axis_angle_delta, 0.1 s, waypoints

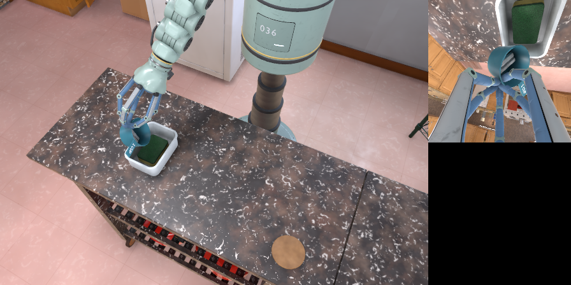R 608 -263 180, 58 -31 -75, 76 53 37, 0, tips 0 -6 189, 13 -4 191, 2 3 187, -5 6 189, -6 -2 189. Camera 1002 195 948, -48 -23 -85, -42 91 -1

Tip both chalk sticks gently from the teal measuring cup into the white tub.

position: 0.4 -1.5 -0.3; rotation: -0.87 -0.05 0.49 4.1; gripper: 0.2; thumb: 0.0 1.1 -0.5; index: -2.4 0.8 -1.1; middle: -0.7 -1.0 -0.6; ring: 1.0 -1.4 -0.8; little: 1.7 0.5 -0.8
